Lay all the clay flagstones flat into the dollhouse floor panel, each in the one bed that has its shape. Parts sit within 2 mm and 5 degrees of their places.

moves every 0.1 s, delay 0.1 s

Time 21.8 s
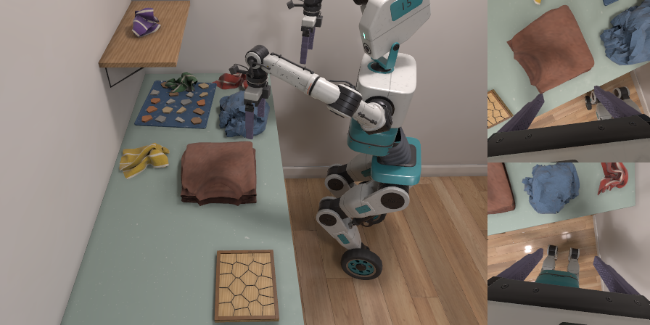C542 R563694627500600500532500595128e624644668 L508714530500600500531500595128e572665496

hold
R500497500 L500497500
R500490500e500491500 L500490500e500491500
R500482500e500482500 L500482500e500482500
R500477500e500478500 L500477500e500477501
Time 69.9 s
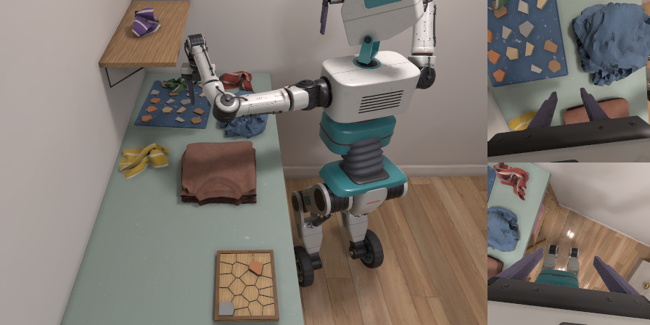C542 R599679656500600500597500526128e666629626 L453732601500600500599500488059e482694530

B546497449
B537499458
L499500498 B528500469
R499499498 B518500481
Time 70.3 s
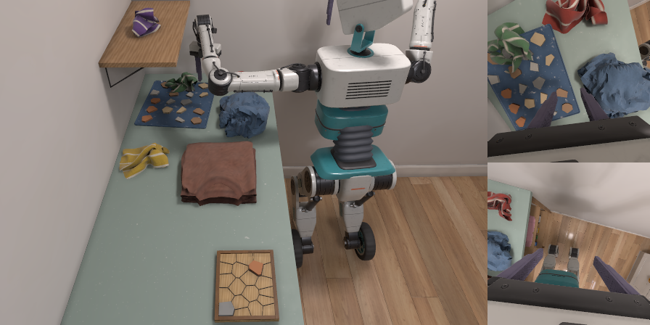C542 R609679677500600500599500511128e672629638 L457732643500600500597500474059e475694573

L499500498 B507500492
L500499497
hold
R499500500
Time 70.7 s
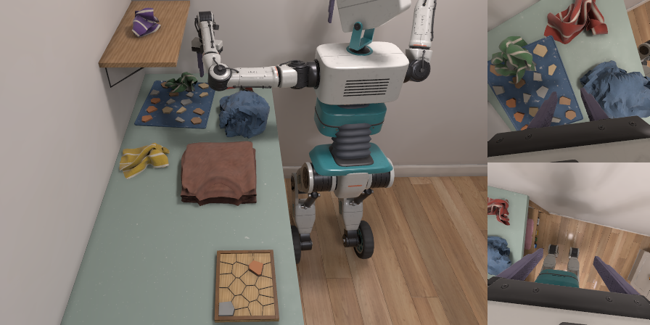C542 R611679679500600500600500509128e673629641 L458732649500600500596500472059e474694582

hold
hold
R500500500
hold
hold
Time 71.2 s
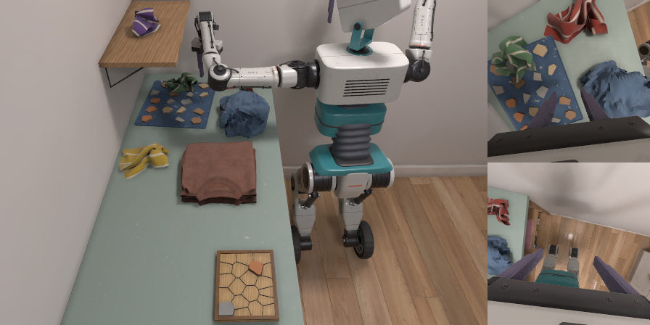C542 R611679679500600500600500509128e673629640 L458732649500600500596500472059e474694581

hold
L492505503
L486512506
L487527510500501500500
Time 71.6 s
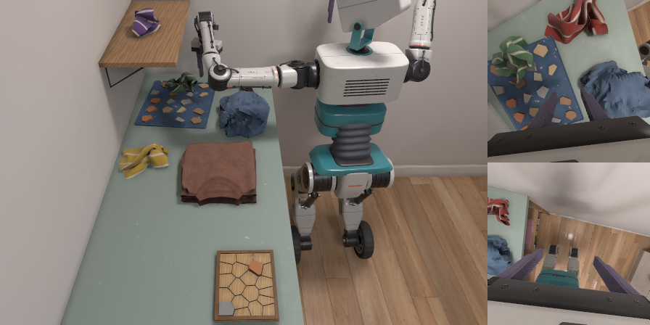C542 R611679679500600500600500509128e673629641 L456732649500600500596500472059e474694582

L491540514
L491549518500501500500
L486551521
L474540524501501501500
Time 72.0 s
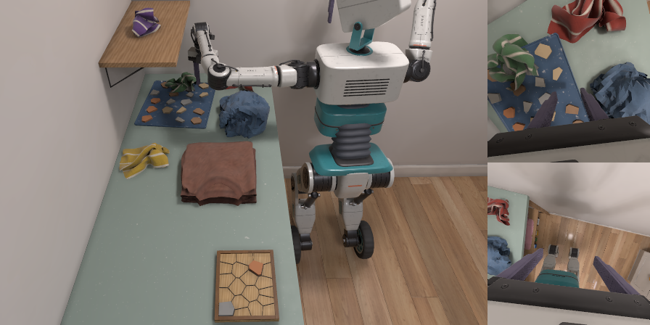C542 R611679679500600500600500509128e673629640 L452748655501600500596499470059e473695585

L462524524
L460508519501501501500
L464500513
L475501507
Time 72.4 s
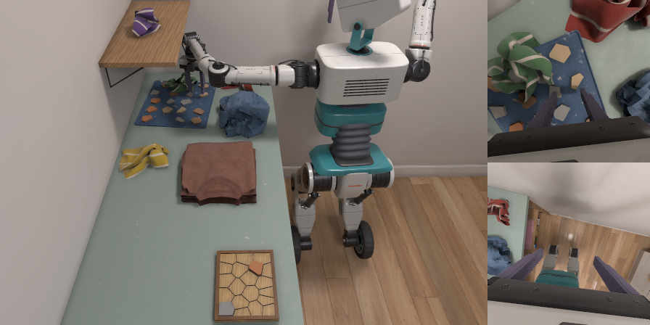C542 R611679679500600500600500509128e673629640 L438760664501600500595499469059e473700599

L485506503
L492505501
hold
hold
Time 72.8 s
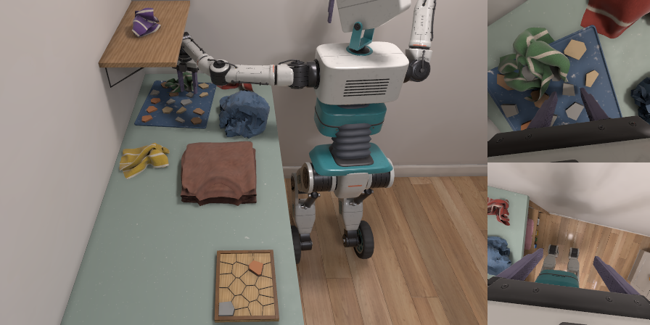C542 R611679679500600500600500509128e673629640 L430762666500600501595500469059e474702606

hold
L500505501499500500500
L499511501
L499513501
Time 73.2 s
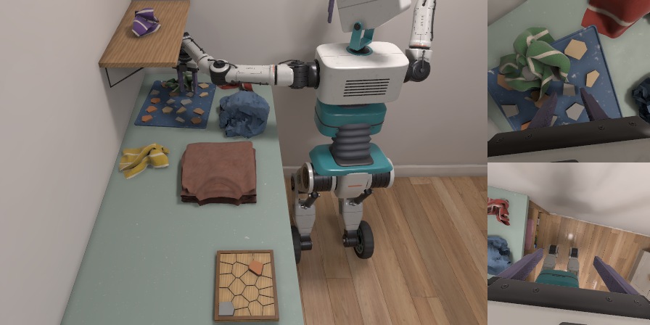C542 R611679679500600500600500509128e673629641 L430763666500600500595500469059e474702606

L499510500500500500460
L500505500500500500460
L500501501500500500460
hold
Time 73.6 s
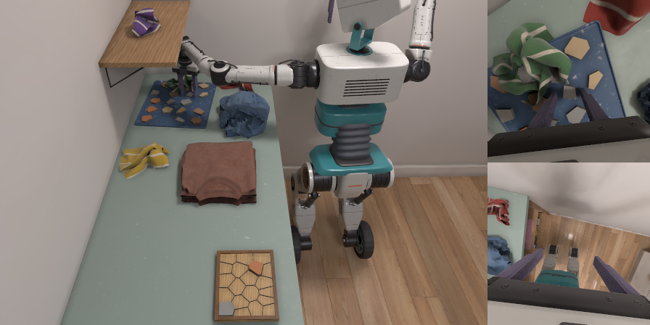C542 R611679679500600500600500509128e673629640 L430767667500600499595500469059e474703607

L500500500501500500460
L500500500501500501467
hold
hold
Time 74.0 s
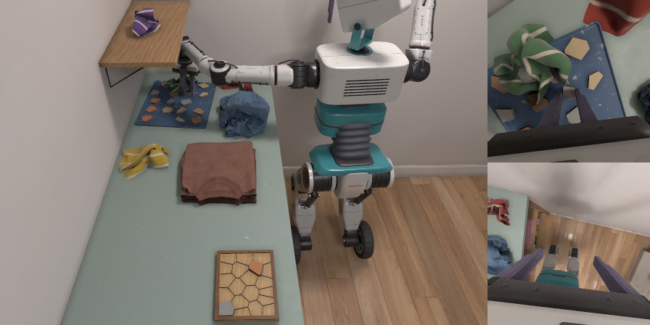C542 R611679679500600500600500509128e673629641 L430767667500600500595500469033e474703606

hold
hold
L504494497
L509488495500497500500
L521490492500489499500
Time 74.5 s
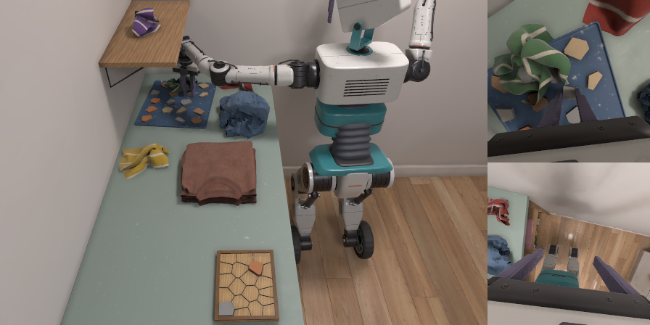C542 R611679679500600500600500509128e673629640 L430766666499600500595501469033e474703605

L533497492500479499500
L536497497499471499500
L532492503499465499500
L525484506500463499500
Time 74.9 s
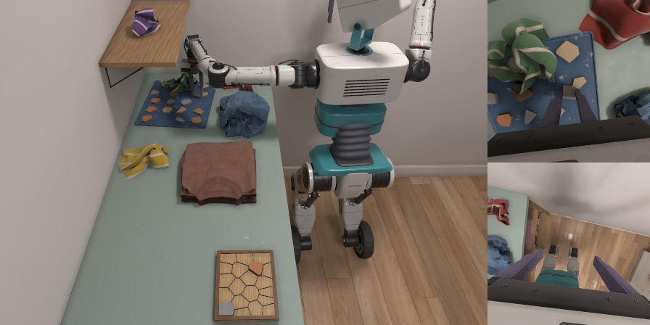C542 R611679679500600500600500509128e673629641 L442763664499600500600501497033e473699595

L518478504500463499500
L513471495500463499500
L510467485500463499500
L507466469500467499500
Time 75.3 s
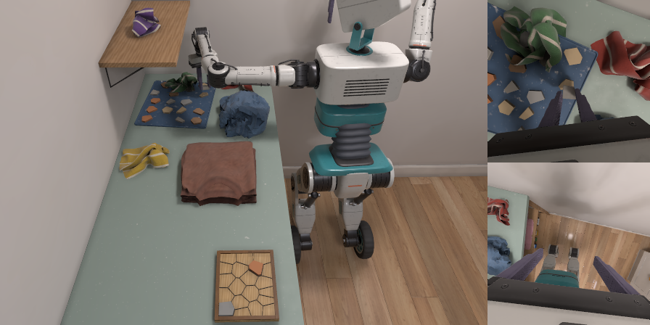C542 R611679679500600500600500509128e673629641 L451754664500600499586501551033e473698594

L506468456500472499500e503486462
L505473449500478499500e507488455
L505479446499483499500
L504483444499488499500e517482449
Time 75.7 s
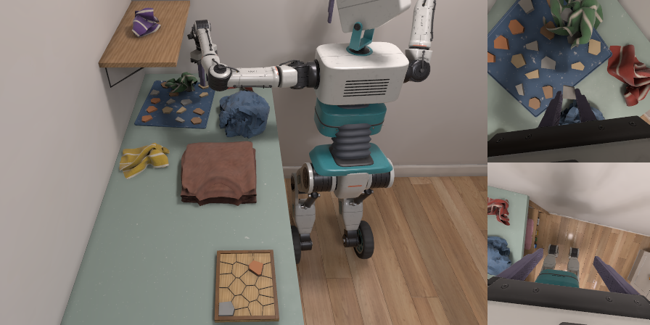C542 R611679679500600500600500509128e673630641 L454740647500600500557500582033e475693578

L504485443499491499500e524471448
L505487445500494499500e530466451
L504488449500496499500e530475458
L503491457500497500500
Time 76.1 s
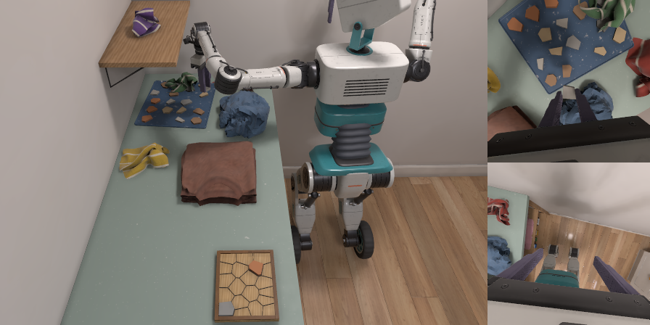C542 R611679679500600500600500509128e673629641 L456733623500600500544500590033e485682556

L503493465
L503495473
L501496481499500499500
L500499491
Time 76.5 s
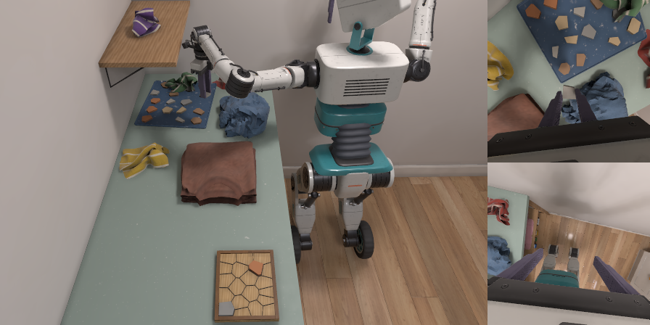C542 R611679679500600500600500509128e673629641 L457730607500600501542499591033e494678544

L500500497
hold
hold
B499500501
B494500506
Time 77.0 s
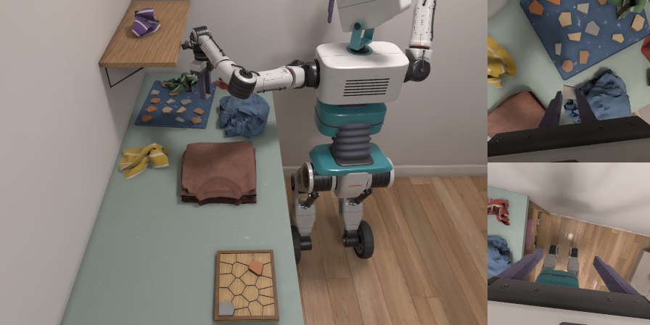C542 R611679679500600500600500509128e673629641 L457730605501600500542500591033e495678542

B485500517
B474499530
B463499542
R499499498 L500500497 B454498553
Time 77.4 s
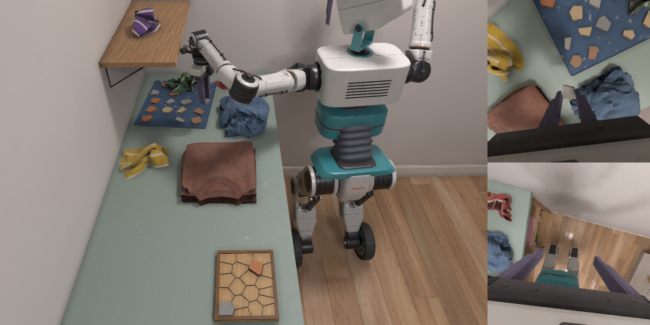C542 R607679674500600500599500514128e671629638 L457730591501600499537500593033e498678531

B447497561
B441496568
L501499499500499500500 B437496572
B435495575
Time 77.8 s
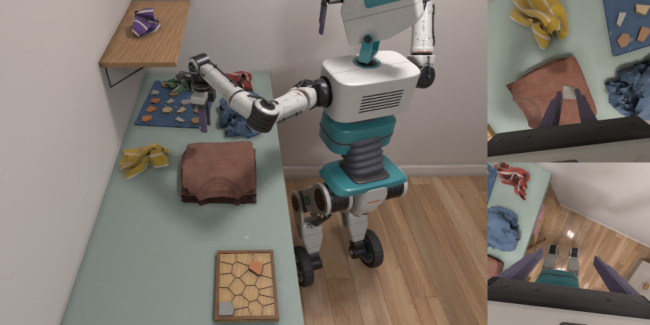C542 R595679649500600500595500531128e664629625 L463730541501600500520500598033e515678489

B434495576
B436496574
B440496570
B445496564
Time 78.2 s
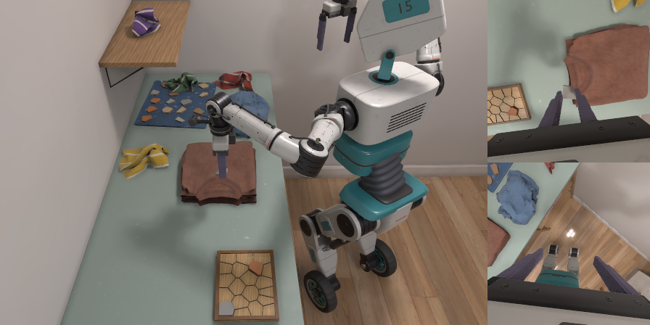C542 R587679615500600500585500552128e660629608 L483730479501600501496499600033e545678441

B451497557
B459498547
L499500501 B469499536
L498500502 B480500524
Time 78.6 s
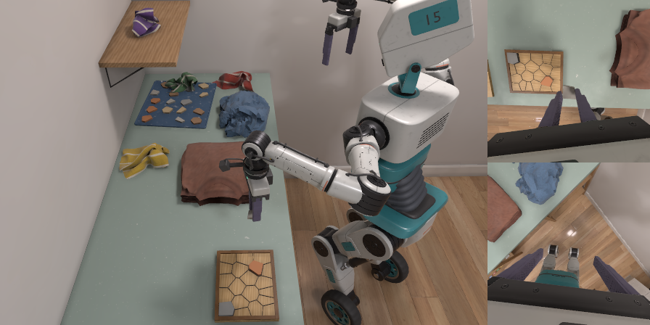C542 R587679588500600500575500566128e659629594 L508730437500600501479499598033e576678410

L498500503499501500500 B491500512
R500501502
R500501502
hold
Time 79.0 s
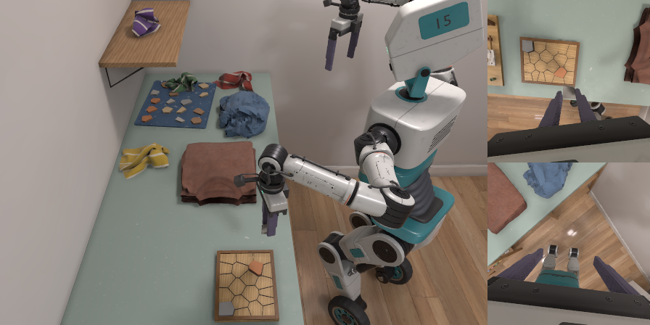C542 R587679582500600500572500570128e660629591 L515730427500600500475500597033e584678403

hold
hold
hold
L500504491
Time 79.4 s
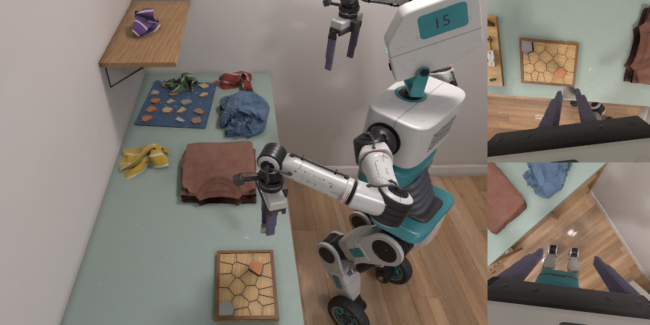C542 R587679582500600500572500570128e660629591 L515730427500600500475500597033e584678403

L501509479
L501514467
L501517458
L501521450
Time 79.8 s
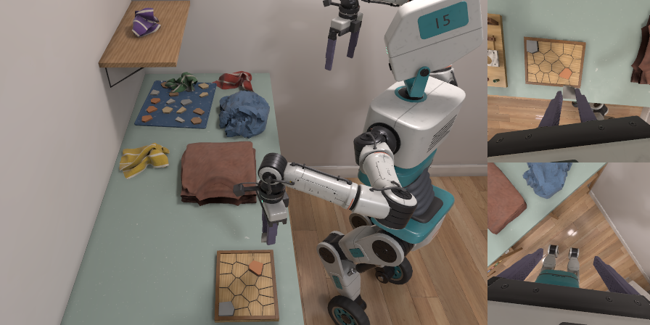C542 R587679582500600500572500570128e660629591 L515733419501600501475500597033e587679403

L502524446499499501500
L502528446
L501530450499499500500
L501532460
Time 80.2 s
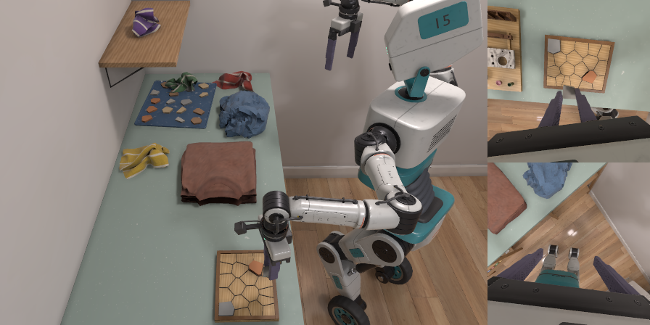C542 R587679582500600500572500570128e660629591 L516744397500600501474499597033e590683401

L500533472
L500528485
L500522494
L500514498
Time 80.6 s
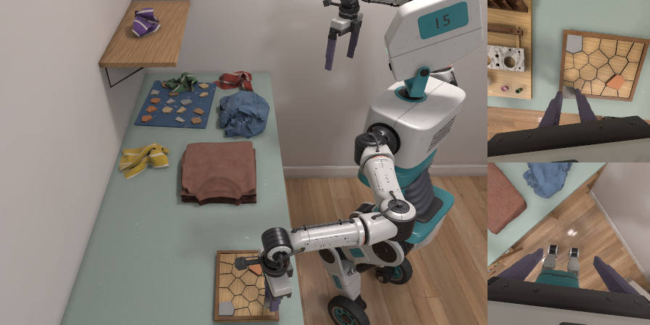C542 R587679582500600500572500570128e660629591 L516758384501600501474499596033e589688401

L499508500
L500504500
L500502500
hold
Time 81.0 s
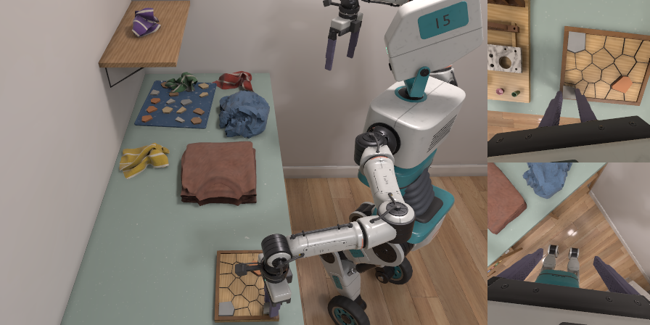C542 R587679582500600500572500570128e660629591 L516762383500600500474500596033e589690401

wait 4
L499500501
L499501502
L499502501
L500503500
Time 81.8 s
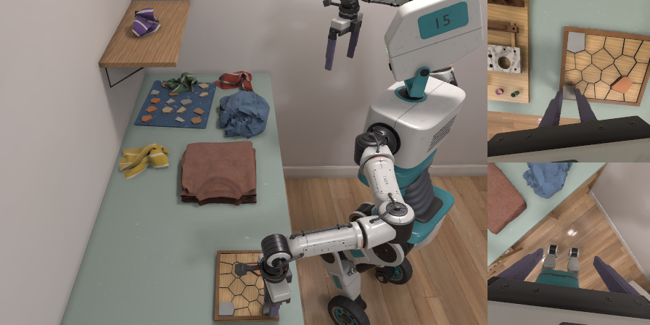C542 R587679582500600500572500570128e660629591 L516762384500600500474500596033e589690401

L500504500
L500505500
L500505500
L500504500
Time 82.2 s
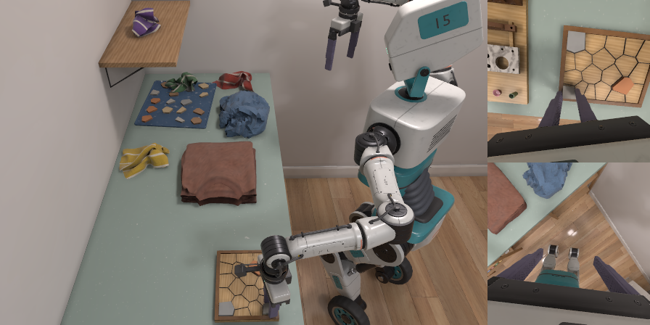C542 R587679582500600500572500570128e660629591 L516764384500600500474500596033e588691401

L500502500
L500501500
hold
hold
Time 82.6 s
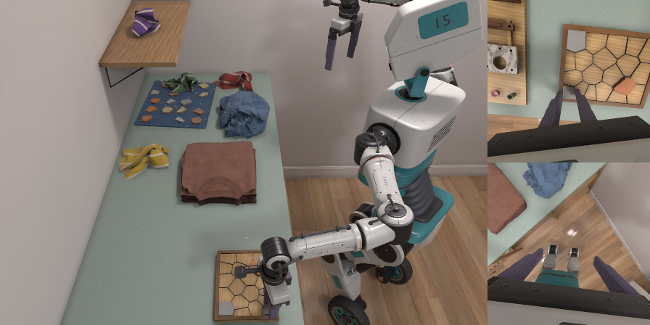C542 R587679582500600500572500570128e660629591 L516765384500600500474500596033e588691401

hold
L500500500500500500510
L500500500500500500506
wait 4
L499495502
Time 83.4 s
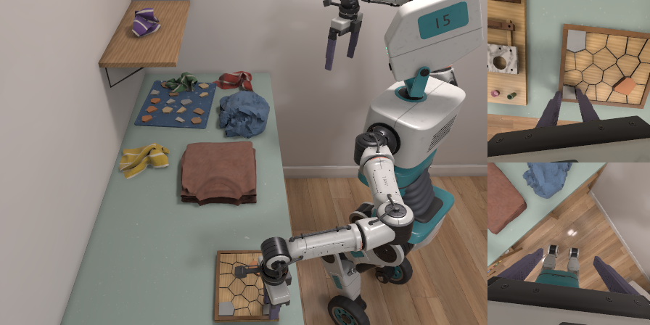C542 R587679582500600500572500570128e660629591 L516765384500600500474500596039e588691401

L498486504
L493480512499500503526
L485480526498500506500
L477480538497500510500e507498500
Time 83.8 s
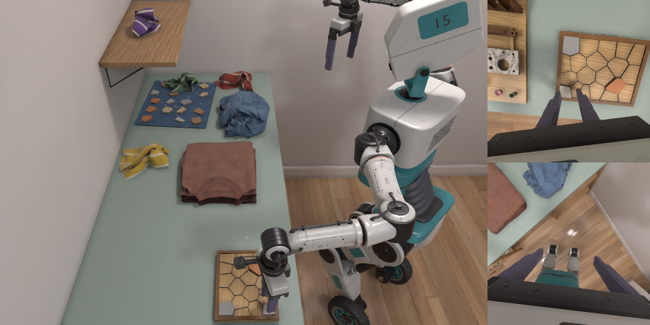C542 R587679582500600500572500570128e660629591 L513759388497600499474500596039e589689401

L471479544497500514500e508503499
L469478545496500517500
L471477543496500517500
L475478538497500515500
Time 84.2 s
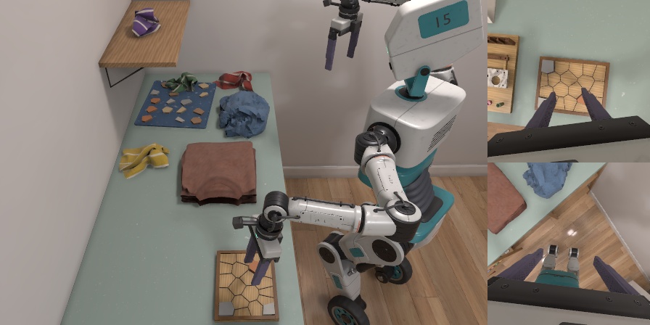C542 R587679582500600500572500570128e660629591 L501750406476597492474501596065e592689401

L479481533498500512500
L484487526499500508500
L489492519499500504500
L493495512
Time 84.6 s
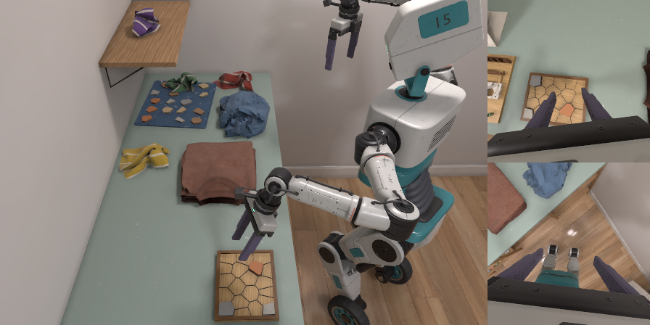C542 R587679582500600500572500570128e660629591 L493742420461591489473500596065e590687401

L497498505
hold
hold
B503500498
B509500491
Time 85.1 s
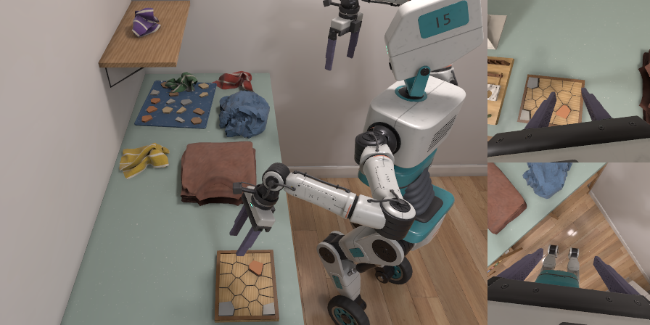C542 R587679582500600500572500570128e660629591 L492741422461591489473500596065e587687401

B518500482
B528499472
L499500502 B537499463
R500501502 B545498455
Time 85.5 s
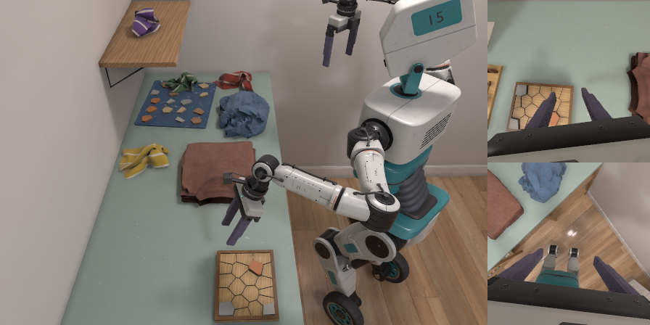C542 R586679590500600500575500566128e659629596 L483741435460591491478500598065e577687409

L499500502 B552498449
B557497443
R500500501 B562496438
B565496434
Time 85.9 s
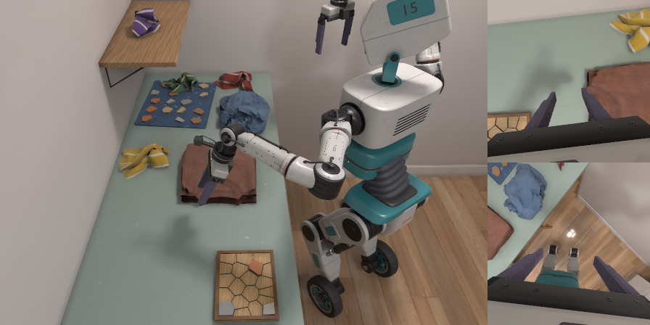C542 R584679616500600500584500554128e658629610 L458741478459591497493500600065e548687438

B567496432
B568496432
B568496432
B566496434
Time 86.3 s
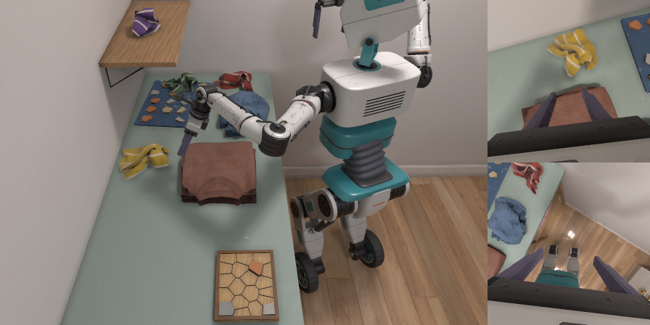C542 R589679649500600500594500535128e660629629 L437742540460591505514500599065e517687483

B562496438
B557496443
B551497448
B544498455
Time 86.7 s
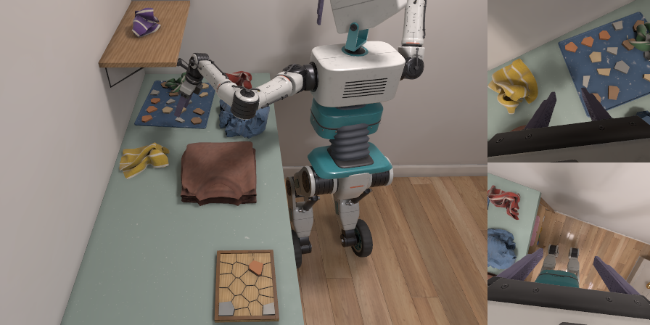C542 R599679679500600500599500517128e665629646 L430742601461591513532500595065e497687530

B537499463
B528499471
L500500498 B519500480
B510500490
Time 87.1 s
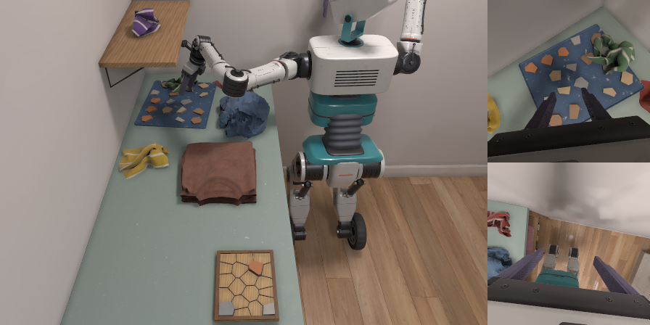C542 R609679696500600500600500505128e670629655 L431741639463591517543501590065e489687560

R499499499
L500500499
L500499499
hold
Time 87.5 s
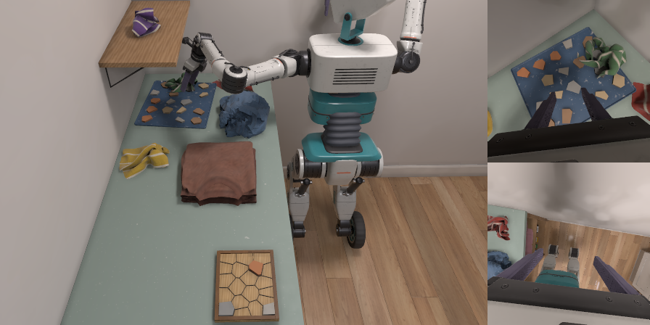C542 R610679699500600500600500503128e670629657 L432741644463591518545500589065e489687564

hold
hold
L500501501
L498506506
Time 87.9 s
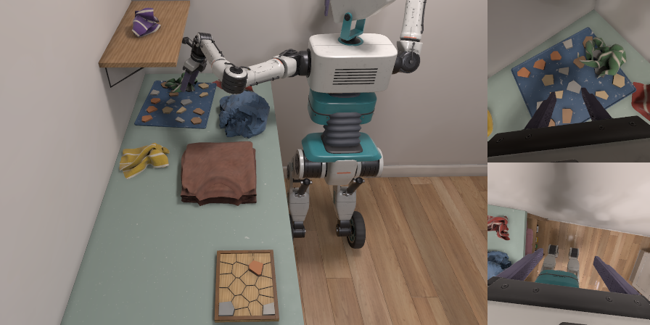C542 R610679699500600500600500503128e670629657 L432741644463591518545500589065e489687564

L496512513
L492520519
L486526521
L475530519
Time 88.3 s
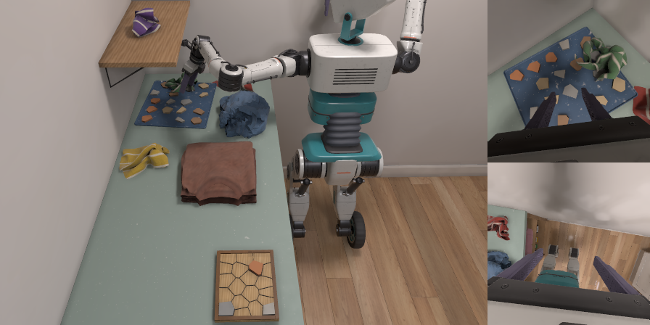C542 R610679699500600500600500503128e670629657 L429748650464591518545500589065e485687568

L464530517
L455522515
L450513515
L449505518
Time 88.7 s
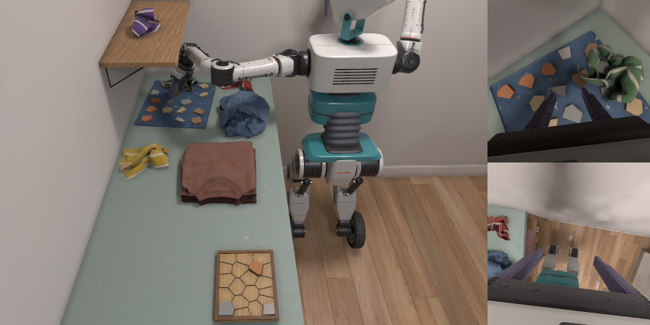C542 R610679699500600500600500503128e670629657 L412759657464592518545500589065e477690580

L450499522
L454496524
L459495523
L466496522
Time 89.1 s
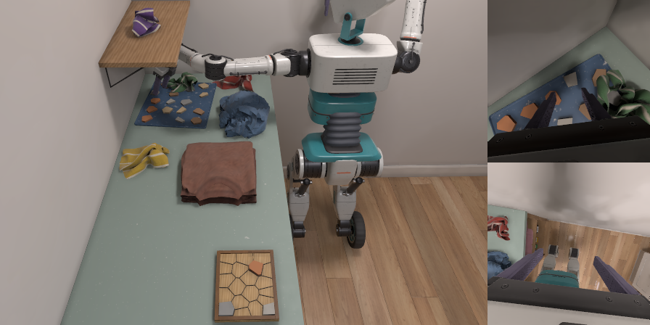C542 R610679699500600500600500503128e670629657 L392759667465592518545500589065e470694599

L473499519
L482504513
L490506508
L495504503
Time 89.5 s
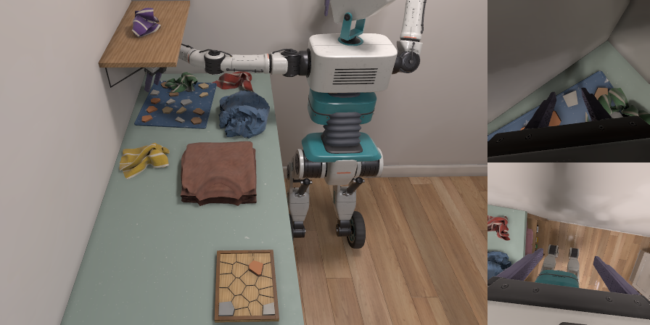C542 R610679699500600500600500503128e670629657 L382760673464592518545500589065e468697617

hold
hold
hold
L500506500
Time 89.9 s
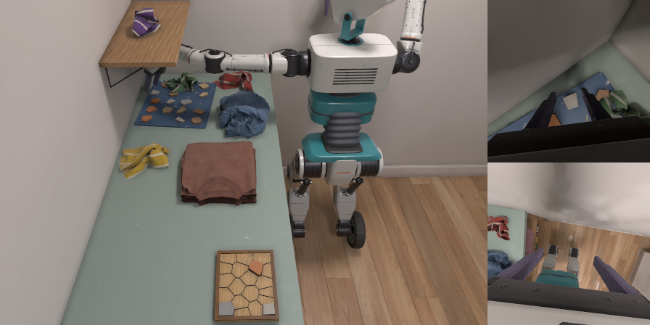C542 R610679699500600500600500503128e670629657 L381761674464591518545500589065e468698619

L500513501501501500500
L500514501
L499510500500500500460
L500505500500500500460
